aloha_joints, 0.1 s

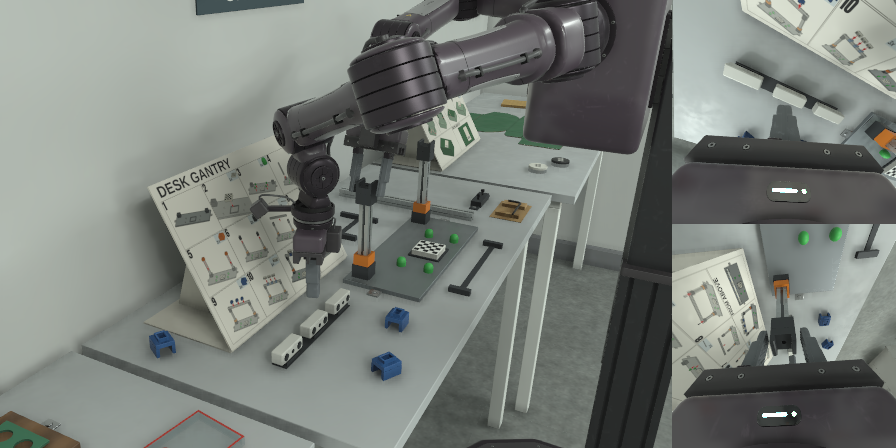R joints 95 14 -105 102 -56 3 -92, 410 90 977, 0 33 -94, -100 0 0, 46. L joints 77 69 -102 108 -68 -11 147, 396 327 873, 0 -1 -100, 34 -94 0, 0. Torso joints 795. Base. Camera -75 1174 1399, 42 -82 -39, -89 -46 2
[1.347, 1.209, -1.778, 1.883, -1.192, -0.197, 2.565, 0.00, 1.654, 0.250, -1.825, 1.773, -0.986, 0.045, -1.614, 0.41, 0.795, 0.000, 0.000, 0.000]

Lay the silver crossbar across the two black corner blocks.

[1.347, 1.209, -1.778, 1.884, -1.192, -0.198, 2.565, 0.00, 1.666, 0.259, -1.815, 1.784, -0.996, 0.054, -1.608, 0.42, 0.795, 0.000, 0.000, 0.000]
